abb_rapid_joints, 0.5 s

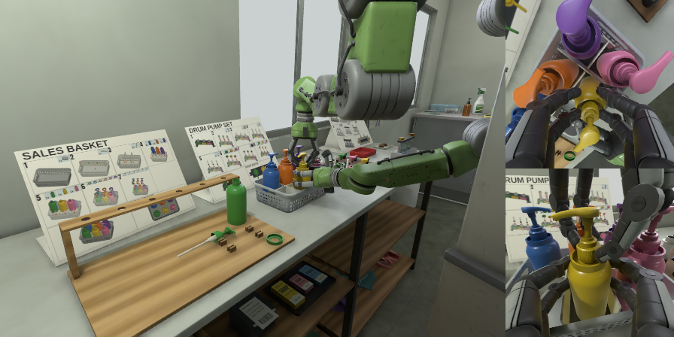R joints -46 -36 52 55 76 40 4, 501 27 937, 95 17 -25, 17 -99 0, 47, tips 19 -31 146, 18 31 146, -18 35 146, -18 -35 146. L joints -23 -2 74 25 139 119 -142, 517 19 985, 0 1 -100, -55 -83 -1, 24, tips 18 20 147, 18 -20 146, -18 -19 146, -18 21 147. Torso joints 838. Base. Camera -284 589 1276, 86 -40 -31, -42 -91 0
T_ROB_R: MoveAbsJ [-45.6,-35.9,51.6,54.8,76.5,40.1,3.6], vmax, fine, tool0;
T_ROB_R: g_MoveTo 46.6;
T_ROB_R: Set_thumb [18.8,-31.3,145.8];
T_ROB_R: Set_index [18.4,31.3,145.9];
T_ROB_R: Set_middle [-18.4,34.6,146.2];
T_ROB_R: Set_ring [-18.4,-34.6,146.0];
T_ROB_L: MoveAbsJ [-22.5,-2.1,73.9,24.8,139.0,119.3,-141.6], vmax, fine, tool0;
T_ROB_L: g_MoveTo 24.3;
T_ROB_L: Set_thumb [18.1,20.2,146.5];
T_ROB_L: Set_index [18.4,-20.1,146.5];
T_ROB_L: Set_middle [-18.4,-19.0,146.3];
T_ROB_L: Set_ring [-18.4,20.7,146.6];
Set_torso [838.0];
Set_base [0.0,0.0,0.0];

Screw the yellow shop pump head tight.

T_ROB_R: MoveAbsJ [-45.7,-35.9,51.4,54.9,76.2,40.2,3.7], vmax, fine, tool0;
T_ROB_R: g_MoveTo 31.5;
T_ROB_R: Set_thumb [18.2,-11.1,139.7];
T_ROB_R: Set_index [18.4,-0.3,134.9];
T_ROB_R: Set_middle [-18.4,-0.5,134.2];
T_ROB_R: Set_ring [-18.4,1.4,134.0];
T_ROB_L: MoveAbsJ [-22.6,-3.2,77.1,24.7,137.4,122.1,-143.2], vmax, fine, tool0;
T_ROB_L: g_MoveTo 31.1;
T_ROB_L: Set_thumb [18.1,23.7,146.5];
T_ROB_L: Set_index [18.4,-22.9,146.4];
T_ROB_L: Set_middle [-18.4,-15.9,143.1];
T_ROB_L: Set_ring [-18.4,14.6,143.5];
